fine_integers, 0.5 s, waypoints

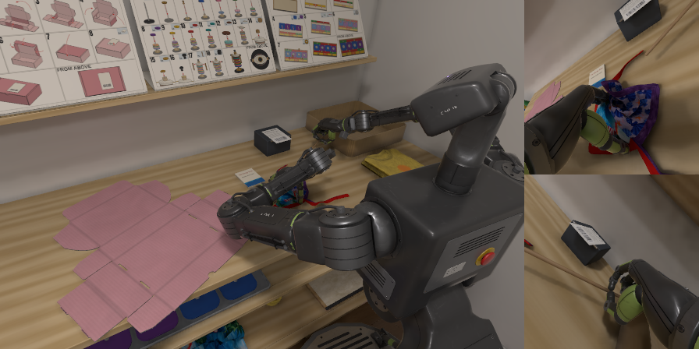R 718 -177 806, 39 11 -91, 80 45 40, 0, tips 18 37 106, 22 52 108, 7 45 63, -10 42 56, -22 42 51. L 491 84 765, 4 1 -100, -92 -38 -4, 96, tips 15 8 124, 21 -104 125, 4 -106 125, -12 -107 122, -28 -104 102. Base. Camera -291 546 1466, 75 -34 -57, -40 -91 2
71782,-17668,80643,14544,24172,4336,0,1847,3688,10640,2172,5169,10795,653,4465,6267,-995,4245,5604,-2190,4150,5085,49138,8446,76531,-25835,17329,-405,9600,1548,810,12352,2121,-10425,12467,396,-10637,12544,-1245,-10674,12171,-2813,-10435,10223,0,0,0

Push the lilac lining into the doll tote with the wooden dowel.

71659,-15854,80162,13877,24506,4302,2,2027,4501,10227,2104,4467,10363,655,4469,6262,-1007,4268,5598,-2154,4151,5075,49074,8512,76290,-25808,17315,-372,9598,1534,816,12353,2117,-10834,12221,432,-10634,12565,-1243,-10729,12126,-2779,-10404,10171,4,1,0
